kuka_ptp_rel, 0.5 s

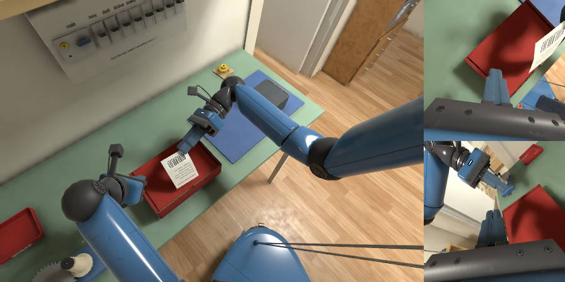R joints 13 9 80 75 -99 124, 495 -90 198, 5 97 -25, 80 -19 -57, 0. L joints -9 11 96 26 -91 125, 537 47 160, 18 -47 -87, -93 -37 0, 0. Torso joints 831. Base. Camera 250 114 770, 30 -41 -86, -80 -60 1

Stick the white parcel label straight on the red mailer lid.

R: PTP_REL {A1 0.21, A2 7.71, A3 -17.82, A4 -0.12, A5 -0.83, A6 -11.21}
L: PTP_REL {A1 -4.61, A2 -2.79, A3 0.99, A4 -1.36, A5 3.56, A6 3.23}
